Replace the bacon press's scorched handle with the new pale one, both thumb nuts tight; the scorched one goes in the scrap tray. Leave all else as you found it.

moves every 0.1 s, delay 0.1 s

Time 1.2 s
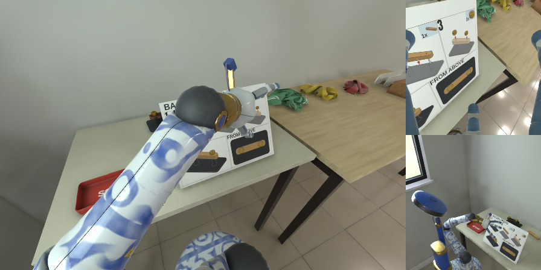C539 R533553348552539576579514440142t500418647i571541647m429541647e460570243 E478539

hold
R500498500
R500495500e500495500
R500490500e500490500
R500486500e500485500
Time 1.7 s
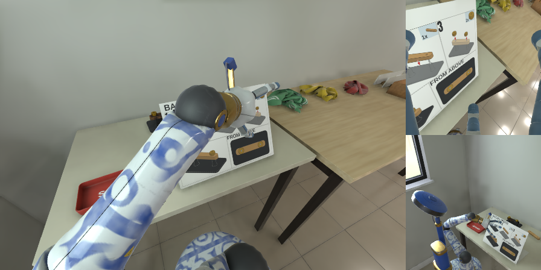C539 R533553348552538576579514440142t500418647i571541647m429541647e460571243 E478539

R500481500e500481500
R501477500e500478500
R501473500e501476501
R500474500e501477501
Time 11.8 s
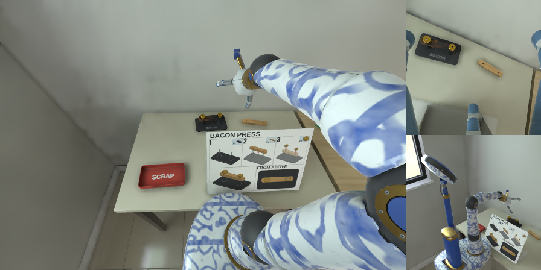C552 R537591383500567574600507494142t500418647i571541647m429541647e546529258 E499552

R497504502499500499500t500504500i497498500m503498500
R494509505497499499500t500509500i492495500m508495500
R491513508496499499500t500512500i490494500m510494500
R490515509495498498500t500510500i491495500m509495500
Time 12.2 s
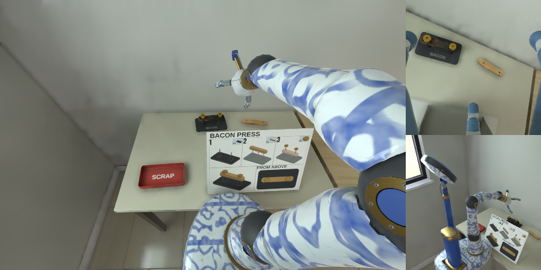C552 R536593384500569573600506494139t500422647i567539647m433539647e545529260 E499552

R488518510494498498500t500507500i491495500m509495500
R485522513492497498500t500505500i491495500m509495500
R484525515491496497500t500505500i491495500m509495500
R484526515490496497500t500506500i491495500m509495500
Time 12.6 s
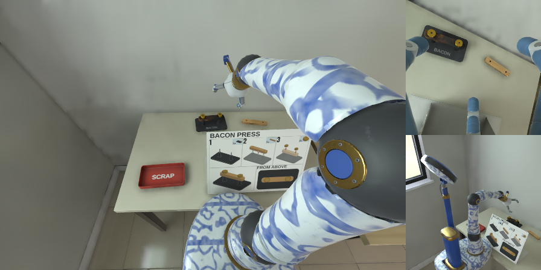C552 R530602389500576565600502498111t500435647i554531647m446531647e536529273 E499552

R483526515489496497500t500507500i491495500m509495500
R483526515489496497500t500508500i490495500m510495500
R483527516488495497500t500508500i490494500m510494500
R483527516488495497500t500508500i490494500m510494500
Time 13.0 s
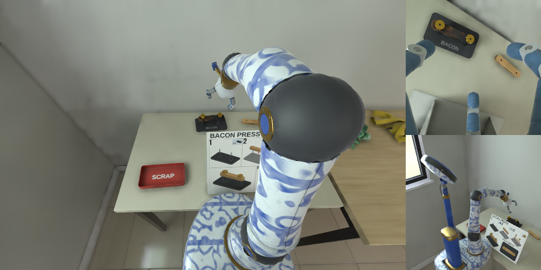C552 R523613395500586552600498504088t500443647i543525647m457525647e525534288 E499552

R483527516488494498500t500508500i490494500m510494500
R483527515488494498500t500508500i495497500m505497500
R483526515488495498500t500510500i495497500m505497500
R483526515489495498500t500512500
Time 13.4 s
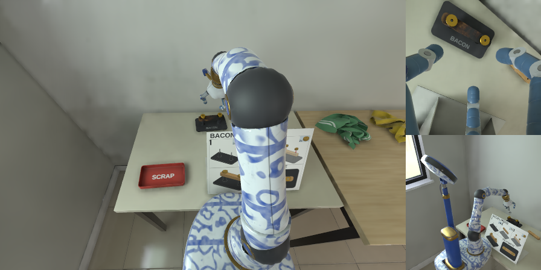C552 R517623401500593537599495511068t500452647i534519647m466520647e520540300 E499552

R483527516489495499500t500504499i492495498m508495498
R484527515489495499500t500515496i479488492m521488492
R484527515489495499500t500502500i499499500m501499500
R485527514490495500500t500501501i506504502m494504502
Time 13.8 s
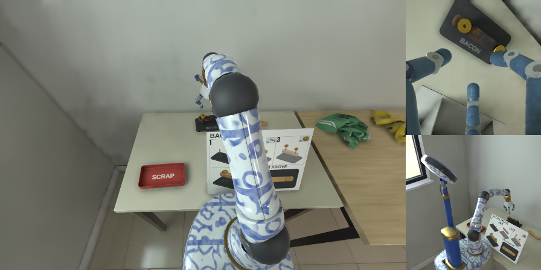C552 R510635407500598520598496519047t500463646i525514645m475514645e515552316 E499552

R486527513491495500500
R489525512492496500500
R491522509494497500500
R494519506495498501500
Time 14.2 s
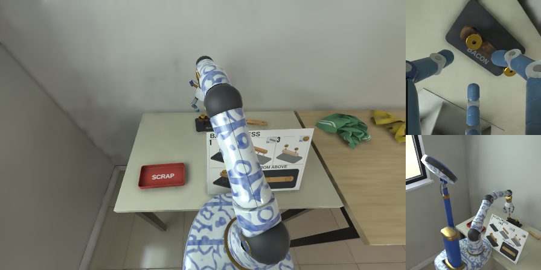C552 R503647412501600505596498527054t500464647i530518647m470518647e513570331 E499552

R496515504497498501500
R497512503498498500500
R499507501499499500500
hold
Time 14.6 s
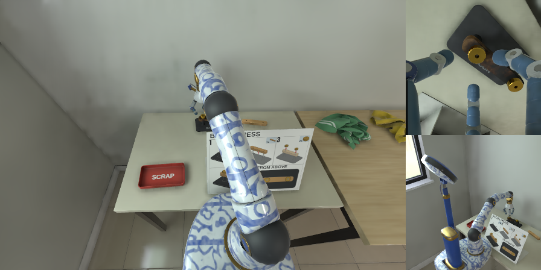C552 R501653414500600500595500530055t500464647i530518647m470518647e513576335 E499552

hold
hold
R500502501t500503500i497498500m503498500
R501505502t500509500i492495500m508495500
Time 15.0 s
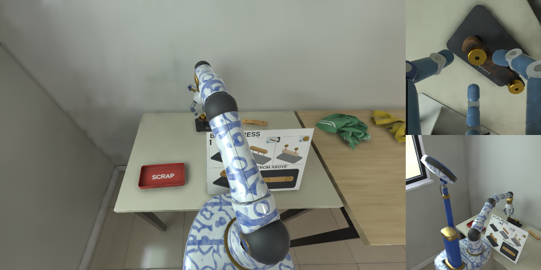C552 R502653414500600500595500530055t500464647i530518647m470518647e513576335 E499552

R502509503t500513500i489493500m511493500
R502512503t500513500i489493500m511493500
R501513502t500503499i496498499m504498499
R500513501t500507497i491495496m509495496
